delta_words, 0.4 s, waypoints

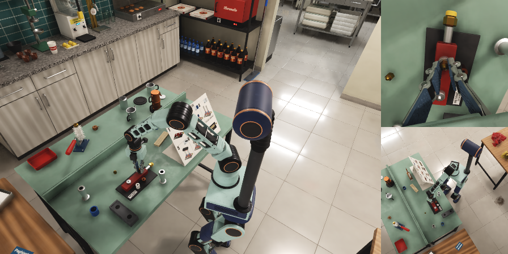R -284 1126 899, -1 100 0, 97 1 -24, 16. Base. Camera 1199, 1 66 75, 100 -1 0

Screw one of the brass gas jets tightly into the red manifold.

R right 2 up 1 away 1 cw 52 close 16 B500500500
